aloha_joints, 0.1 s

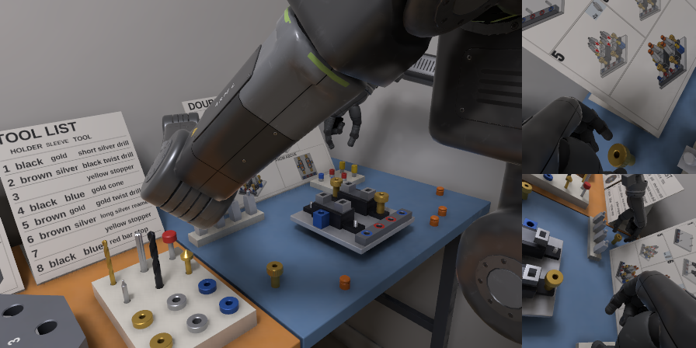R joints 50 27 -41 74 75 -78 -49, 536 -136 152, 0 0 -100, 25 97 0, 21, tips 15 22 124, 15 73 125, 6 44 74, -10 40 66, -22 39 60. L joints 42 23 -35 62 40 -53 -1, 619 218 53, 0 0 -100, -95 31 0, 23, tips 15 -21 125, 15 -74 126, 6 -43 74, -10 -40 66, -21 -39 60. Torso joints 396. Base. Camera -187 456 425, 84 -42 -36, -46 -88 -4
[0.739, 0.398, -0.619, 1.077, 0.691, -0.933, -0.024, 0.24, 0.015, -0.021, 0.125, 0.015, -0.074, 0.126, 0.006, -0.043, 0.074, -0.010, -0.040, 0.066, -0.021, -0.039, 0.060, 0.871, 0.468, -0.709, 1.289, 1.308, -1.359, -0.856, 0.22, 0.015, 0.022, 0.124, 0.015, 0.073, 0.125, 0.006, 0.044, 0.074, -0.010, 0.040, 0.066, -0.022, 0.039, 0.060, 0.396, 0.000, 0.000, 0.000]

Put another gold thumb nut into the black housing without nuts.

[0.738, 0.387, -0.625, 1.047, 0.684, -0.916, -0.033, 0.24, 0.015, -0.020, 0.125, 0.015, -0.073, 0.126, 0.006, -0.043, 0.074, -0.010, -0.040, 0.066, -0.021, -0.039, 0.060, 0.871, 0.468, -0.709, 1.290, 1.308, -1.359, -0.856, 0.22, 0.015, 0.022, 0.124, 0.015, 0.072, 0.125, 0.006, 0.044, 0.074, -0.010, 0.040, 0.066, -0.021, 0.039, 0.060, 0.396, 0.000, 0.000, 0.000]
